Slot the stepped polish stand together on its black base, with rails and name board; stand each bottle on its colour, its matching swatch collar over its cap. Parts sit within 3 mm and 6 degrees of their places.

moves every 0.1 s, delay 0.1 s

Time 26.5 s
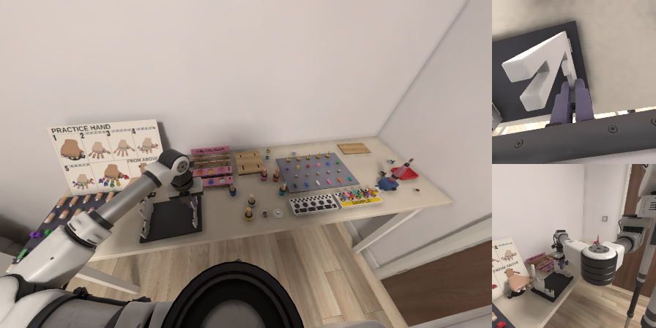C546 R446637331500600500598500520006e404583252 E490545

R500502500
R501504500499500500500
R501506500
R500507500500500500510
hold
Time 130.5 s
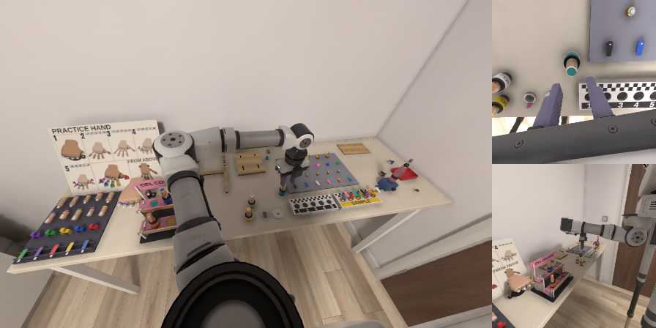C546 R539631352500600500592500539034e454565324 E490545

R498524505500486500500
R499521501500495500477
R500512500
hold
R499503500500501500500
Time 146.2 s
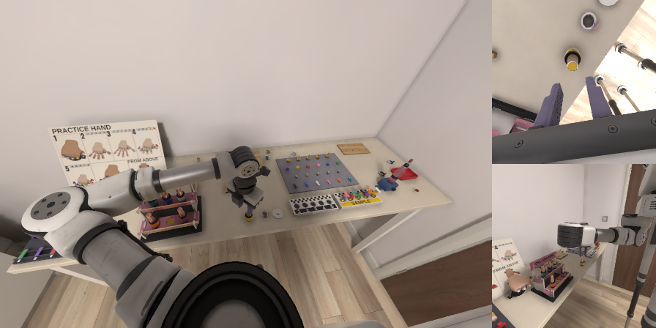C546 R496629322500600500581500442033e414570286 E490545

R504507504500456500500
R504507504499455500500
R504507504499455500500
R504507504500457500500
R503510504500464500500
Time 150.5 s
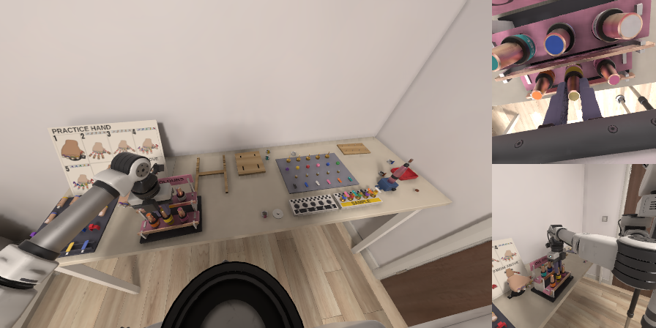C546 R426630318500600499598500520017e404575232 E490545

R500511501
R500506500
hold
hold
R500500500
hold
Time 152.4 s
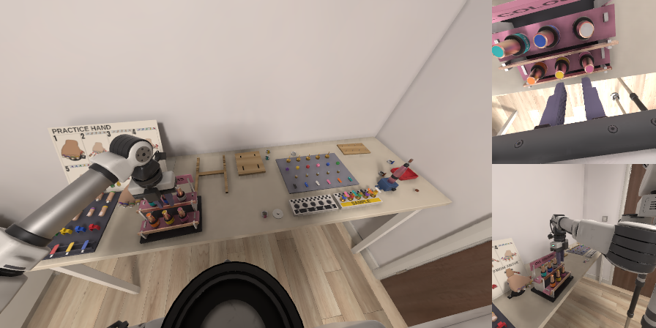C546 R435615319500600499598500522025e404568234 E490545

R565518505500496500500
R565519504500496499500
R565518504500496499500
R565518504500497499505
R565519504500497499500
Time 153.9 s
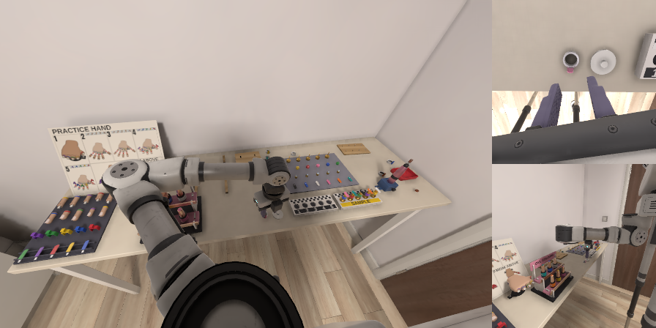C546 R518640324499600500593501538037e430573308 E490545

hold
R500500500
R500500500500500500496
hold
hold
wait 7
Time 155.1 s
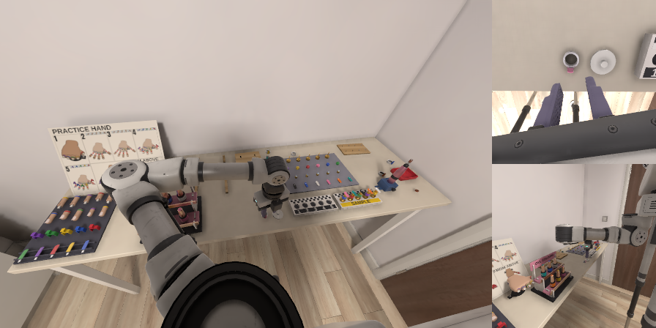C546 R518639324500600500593500538033e430573308 E490545

hold
R496511508500501500500
R493522515500503500500
R494526514
R497523508
R499520503
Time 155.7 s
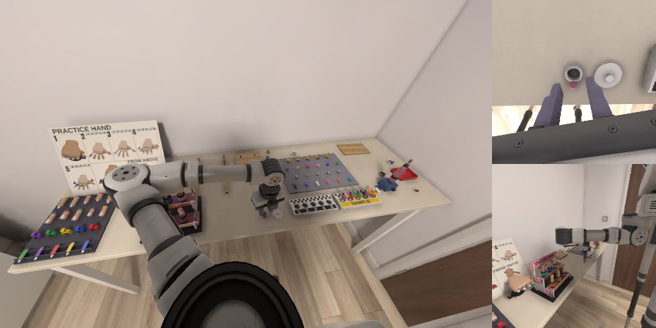C546 R516646328500600499594500535033e430577307 E490545

R500517500
R500510500
hold
hold
R500500500500500500489
hold
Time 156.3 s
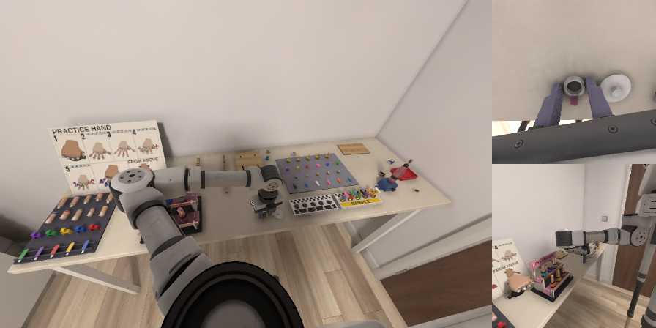C546 R516653329500600500593500536033e430580308 E490545

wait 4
R500500500500500500496
hold
hold
R499484500
R495469499
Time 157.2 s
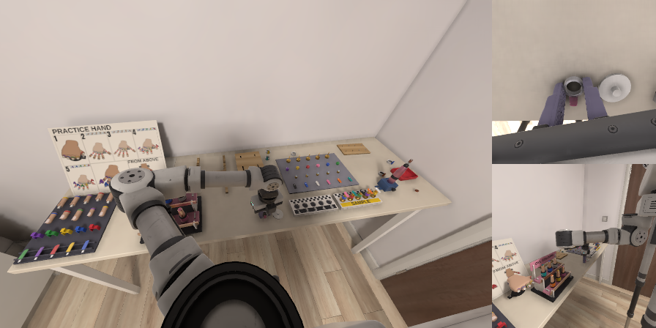C546 R516653329500600500593500535025e430580308 E490545

R478463498
R460468496500499500500e470484463
R446474495500497500500e462488448
R441480493500497500500e465490442
R439483493500497500500
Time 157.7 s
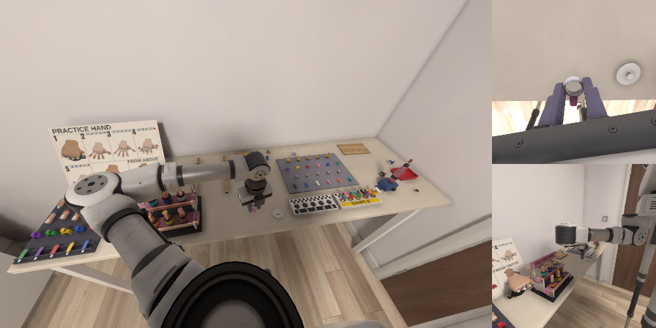C546 R499636327500600500593500538025e415570287 E490545

R440484494
R439485494500498501500
R439485494500497501500
R439484493500497501500
R440484493499497500500e494499450
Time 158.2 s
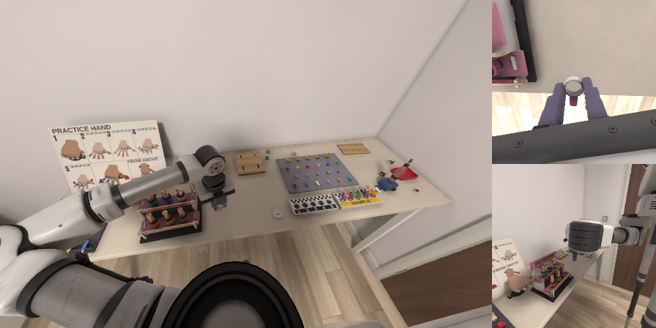C546 R470629324500600500591500541025e406566262 E490545

R441484493
R445487494500498501500
R457495495500498501500
R471503497
R486505499
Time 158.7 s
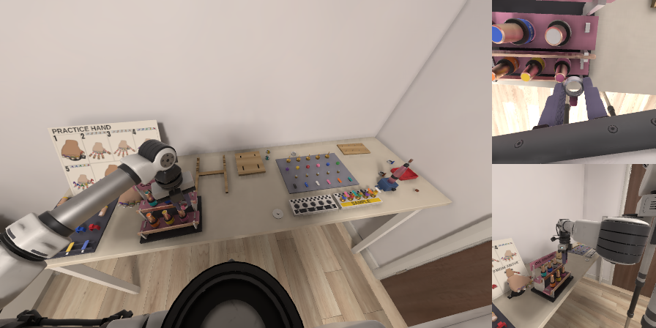C546 R441622321500600500589500545025e404566239 E490545

hold
R500500500
hold
R500501500
R500507500
R501513499501499501500
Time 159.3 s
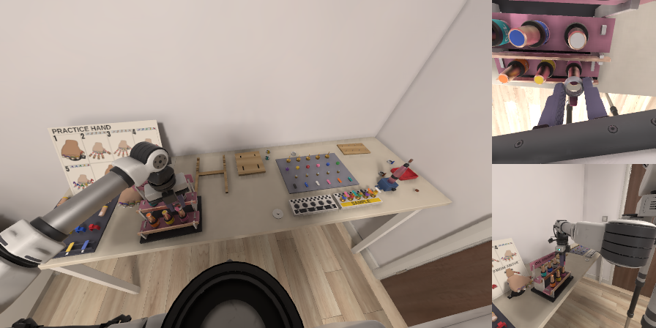C546 R439623321500600500589500545025e404566238 E490545

R501516499
R500516500
R500516500
R500516500
R501515500
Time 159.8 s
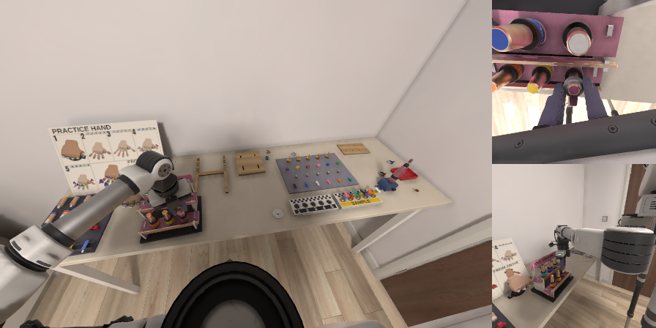C546 R439631321499600500589501546025e404570238 E490545

R500514500
R500509500
hold
hold
R500500500
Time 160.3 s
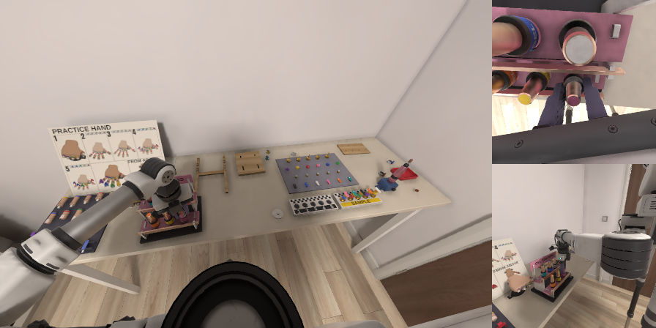C546 R439636321499600501589500546025e404572238 E490545

hold
hold
hold
R500500500500500500510
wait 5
R500496500
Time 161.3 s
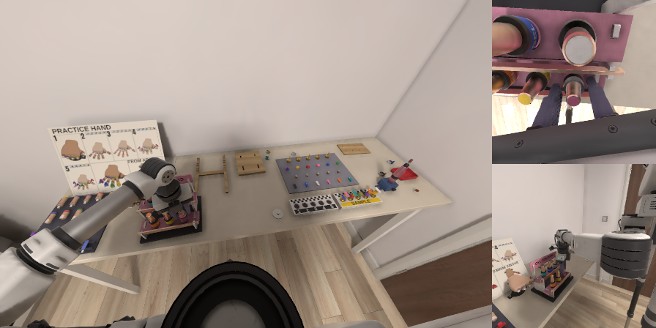C546 R439636321499600500589501546035e404572238 E490545

R500486500
R500474500
R500464500
R499461500
R499467500
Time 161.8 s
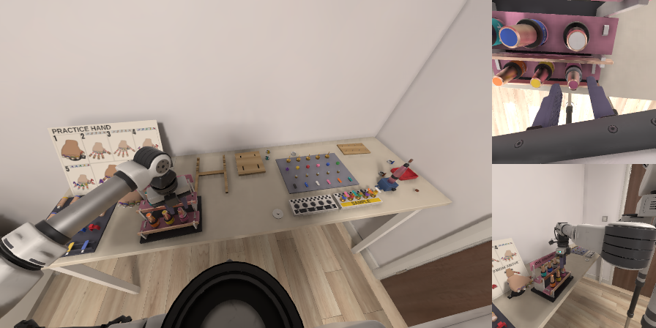C546 R439622321499600501589501546035e404565238 E490545

R500478500
R500489500
hold
hold
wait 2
B501497500
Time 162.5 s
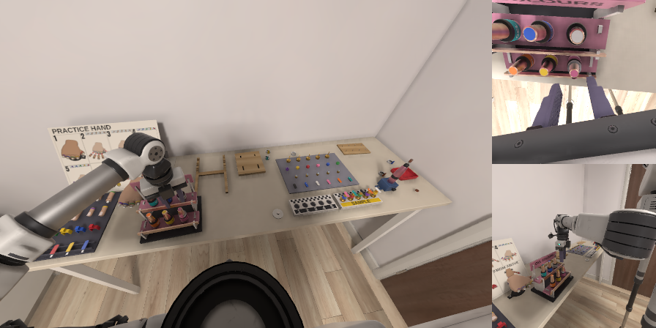C546 R439616321499600500589501546035e405562237 E490545

B503492500
B504487500
B506482500
B507478500
B508474500
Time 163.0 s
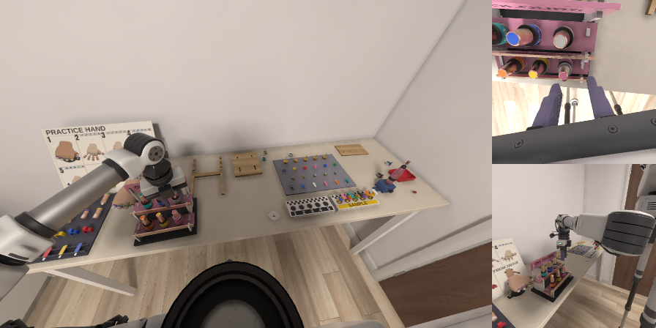C546 R439616321499600500589500546035e405562238 E490545

B509470500
B511466500
B512463500
B513461500
B513459500
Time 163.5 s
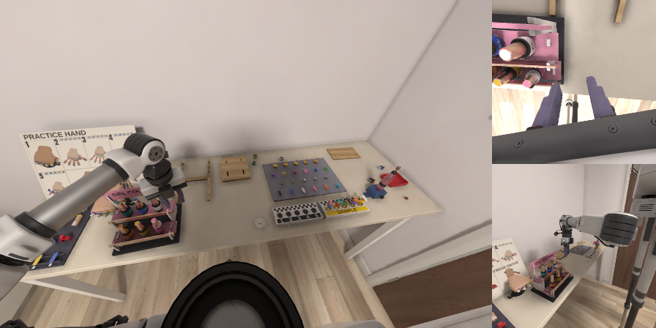C546 R439616321499600500589501546035e405562237 E490545

B514457500
B514455500
B514454500
B514454500
B515454500
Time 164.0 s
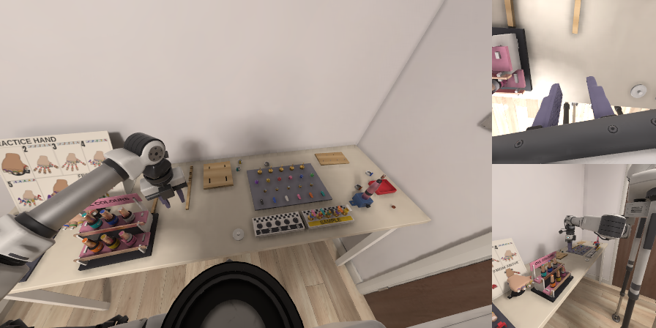C546 R439616321499600500589501546035e402562236 E490545

B515455500
B514457500
B513459500
B512460500
B512463500
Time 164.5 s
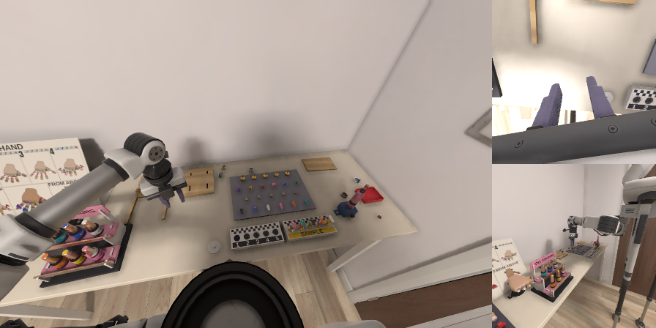C546 R439616321499600500589501546035e405562238 E490545

B511466500
B510470500
B508474500
B507478500
B506482500
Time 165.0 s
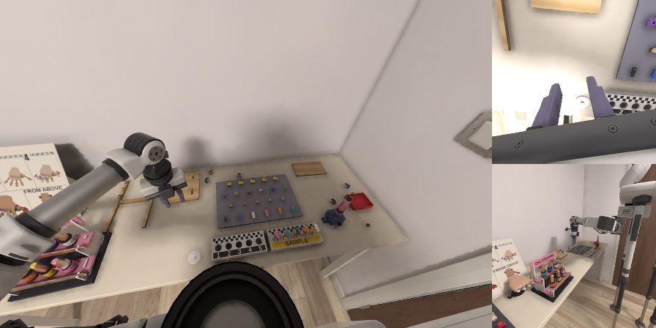C546 R439616320499600500589501546035e403562237 E490545

B504486500
B502491500
hold
hold
hold
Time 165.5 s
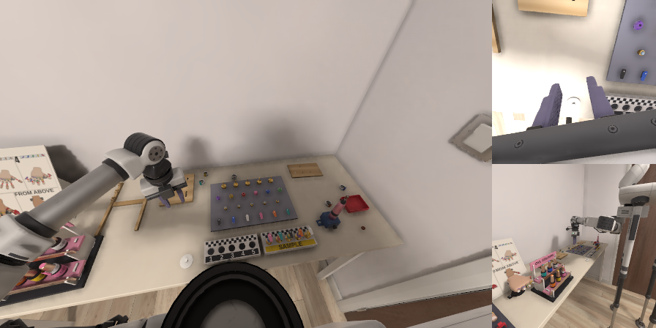C546 R439616321499600500589501546035e404562238 E490545

hold
hold
R518503503500489500500
R538506507500477500500
R556508510500466500500
